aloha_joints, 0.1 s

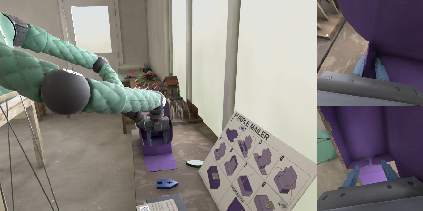R joints 70 23 -97 85 72 -74 -33, 795 -5 72, 0 0 -100, 99 14 0, 63. L joints 58 43 -96 102 11 -68 90, 791 212 41, 68 16 -71, 12 -99 -10, 30. Torso joints 866. Base. Camera 779 -999 560, 3 96 -29, 100 -4 -4
[1.013, 0.755, -1.675, 1.788, 0.190, -1.184, 1.563, 0.27, 1.221, 0.408, -1.689, 1.475, 1.256, -1.283, -0.579, 0.57, 0.866, 0.000, 0.000, 0.000]

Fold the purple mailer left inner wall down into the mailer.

[1.012, 0.761, -1.677, 1.787, 0.191, -1.196, 1.555, 0.24, 1.219, 0.406, -1.689, 1.471, 1.259, -1.283, -0.582, 0.57, 0.866, 0.000, 0.000, 0.000]
